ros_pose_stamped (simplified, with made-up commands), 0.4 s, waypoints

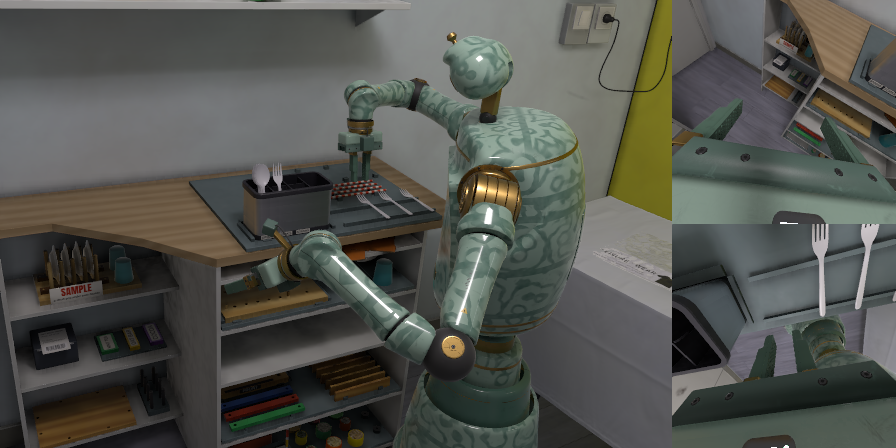R 381 -220 143, -8 12 -99, -80 -60 -1, 24. L 535 298 93, 71 -41 -57, -49 -87 1, 110. Base. Camera 228 1472 782, 11 -90 -42, -99 -15 7
right_pose: {position: {x: 0.3806, y: -0.2201, z: 0.1431}, orientation: {x: -0.893, y: 0.444, z: 0.064, w: 0.037}}
right_gripper: {position: 0.0239}
left_pose: {position: {x: 0.5345, y: 0.2984, z: 0.0925}, orientation: {x: 0.856, y: -0.224, z: 0.449, w: 0.123}}
left_gripper: {position: 0.1100}
base: {forward: 0.0000, left: 0.0000, turn_left: 0.000}

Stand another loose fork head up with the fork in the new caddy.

right_pose: {position: {x: 0.3447, y: -0.3110, z: 0.0624}, orientation: {x: -0.854, y: 0.423, z: 0.271, w: 0.134}}
left_pose: {position: {x: 0.5345, y: 0.2984, z: 0.0925}, orientation: {x: 0.856, y: -0.224, z: 0.449, w: 0.122}}
